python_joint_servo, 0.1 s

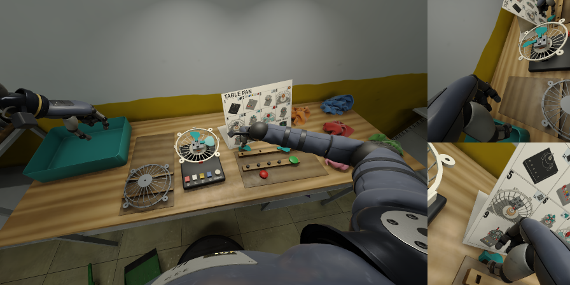R joints 54 54 -76 104 31 -63 69, 559 -261 68, 0 0 -100, 99 -13 0, 12, tips 15 28 125, 15 65 126, 7 44 74, -10 40 66, -21 39 59. L joints 81 70 -68 105 95 -66 -15, 530 298 305, 6 6 -100, -68 74 0, 26, tips 15 -19 124, 15 -76 125, 6 -44 74, -10 -40 66, -21 -39 60. Torso joints 742. Camera 125 -16 648, 62 -13 -77, -21 -98 0
right.servo_j([0.946, 0.942, -1.326, 1.818, 0.550, -1.098, 1.199])
right.gripper.move(0.012)
right.move_thumb(0.015, 0.028, 0.125)
right.move_index(0.015, 0.065, 0.126)
right.move_middle(0.007, 0.044, 0.074)
right.move_ring(-0.010, 0.040, 0.066)
right.move_little(-0.021, 0.039, 0.059)
left.servo_j([1.405, 1.224, -1.187, 1.839, 1.650, -1.159, -0.256])
left.gripper.move(0.026)
left.move_thumb(0.015, -0.019, 0.124)
left.move_index(0.015, -0.076, 0.125)
left.move_middle(0.006, -0.044, 0.074)
left.move_ring(-0.010, -0.040, 0.066)
left.move_little(-0.021, -0.039, 0.060)
torso.move(0.742)

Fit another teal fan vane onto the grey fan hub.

right.servo_j([0.940, 0.938, -1.328, 1.806, 0.545, -1.086, 1.195])
right.gripper.move(0.011)
right.move_index(0.015, 0.066, 0.126)
left.servo_j([1.406, 1.224, -1.187, 1.839, 1.649, -1.159, -0.255])
left.move_ring(-0.010, -0.041, 0.066)
